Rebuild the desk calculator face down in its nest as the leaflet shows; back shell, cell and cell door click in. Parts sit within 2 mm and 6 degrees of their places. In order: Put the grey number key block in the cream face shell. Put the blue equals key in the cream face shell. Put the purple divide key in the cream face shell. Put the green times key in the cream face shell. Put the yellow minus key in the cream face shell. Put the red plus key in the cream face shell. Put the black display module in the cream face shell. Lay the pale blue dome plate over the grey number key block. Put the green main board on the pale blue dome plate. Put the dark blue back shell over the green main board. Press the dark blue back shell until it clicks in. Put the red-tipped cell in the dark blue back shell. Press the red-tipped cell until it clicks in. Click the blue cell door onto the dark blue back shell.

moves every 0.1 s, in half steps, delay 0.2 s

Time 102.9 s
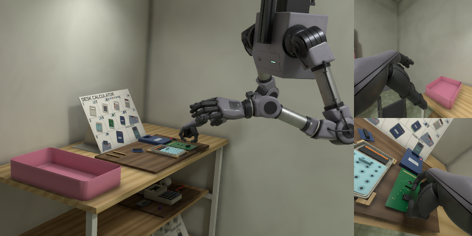C513 R524655797501600500422501563015t515526608i523567610m505544574r489540566l473538559e620582796 L527579617427559534566552554096t515512623i526395624m505394625r484394622l460398603e655587630

R499510502
hold
R500502500
hold
hold
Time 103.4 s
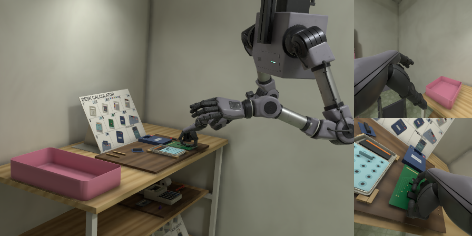C513 R524658797501600500422501563015t515526608i523567610m505544574r489540566l473538559e619583795 L527579617427559534566552554096t515512623i526395624m505394625r484394622l460398603e655587630

hold
Rt500504500i500496500
Rt500505500i499495500
Ri499495500
Ri499495500
Rt500502500i499495500
Rt500502500i499495500
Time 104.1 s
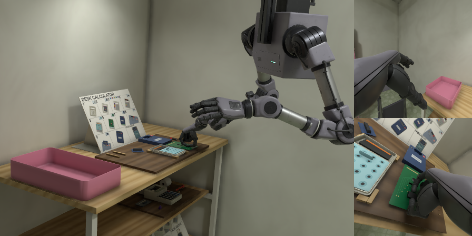C513 R524658797501600500422501563007t515530608i522561610m505544574r489540566l473538559e619583795 L527579617427559534566552554096t515512623i526395624m505394625r484394622l460398603e655587630

Rt500499500i500499500
Rt501506497i499493496m500500499r500500499l500500499
Rt502514493i499487491m500500497r500500497l500500497
Rt503520489i499483487
R500494500t503519490i499483488m500500497r500500497l500500498
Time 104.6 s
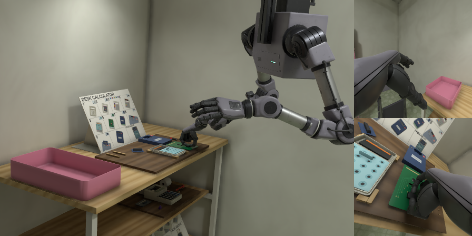C513 R524658797501600500422501563004t515532608i522557609m505544573r489540565l473538558e619583795 L527579617427559534566552554096t515512623i526395624m505394625r484394622l460398603e655587630

R500486500t503521490i498481487m500500497r500500497l500500498
R497470496m500500497l500500498
R494454490m500500497r500500497l500500498
R480454468m500500497l500501498
R462472437m500500497r500501497l500501498
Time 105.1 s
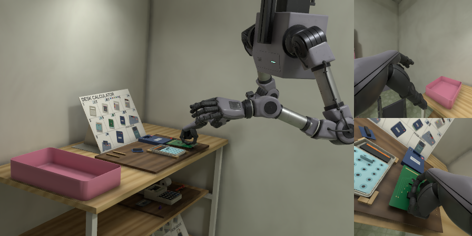C513 R524652796501600500423501563003t515533608i522557610m505544568r489540560l473538555e620582797 L527579617427559534566552554096t515512623i526395624m505394625r484394622l460398603e655587630

R446488411501500503500
R439496401m500500497r500501498l500501498
R446502411501500503500
R452504421501500503500
R465510440m500501499r500502499l500501499
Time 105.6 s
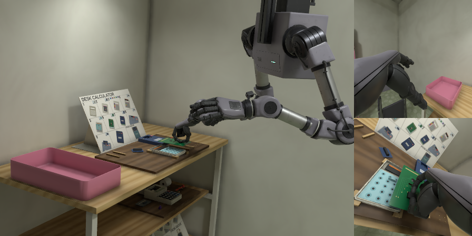C513 R511649775499600500423499563003t515533608i522558610m505544564r488541557l472539552e612593771 L527578617426559534566552554096t515512623i526395624m505394625r484394622l460398603e655587630

R479516465
R492516489
R500510500
hold
R500502500
